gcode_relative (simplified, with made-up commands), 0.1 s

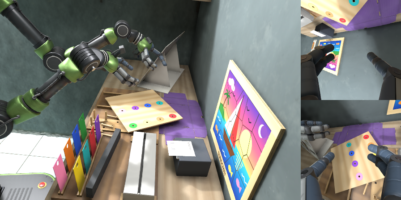R 639 10 228, 78 25 -57, 12 -96 -26, 72, tips 0 -45 145, 12 44 146, -12 44 146. L 774 145 221, 53 -62 -57, 72 69 -8, 71, tips 0 45 146, 12 -44 147, -12 -44 147. Base. Camera 565 -845 614, 16 85 -50, 99 -13 9

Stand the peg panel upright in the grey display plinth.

T1 G91 G1 X-8.8 Y1.4 Z-7.3 A1.4 B5.1 C0.8 S71.9
T2 G91 G1 X4.4 Y-3.0 Z-8.7 A2.2 B4.2 C-3.1 S71.5
